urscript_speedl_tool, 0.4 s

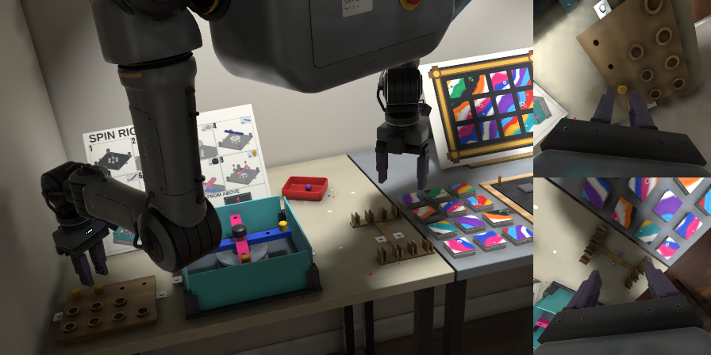R 238 511 1014, 0 100 0, 83 0 -55, 76. L -422 592 880, 1 100 0, -48 0 -88, 29. Base. Camera 645, -5 42 90, 99 11 0

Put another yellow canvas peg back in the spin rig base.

speedl(in_tool([0.000, 0.000, 0.000, 0.00, 0.00, 0.00]), a=5) # right
rq_move(48) # right
speedl(in_tool([0.000, -0.001, 0.014, 0.00, 0.00, 0.00]), a=5) # left
rq_move(175) # left
set_base([0.000, 0.000, 0.000])
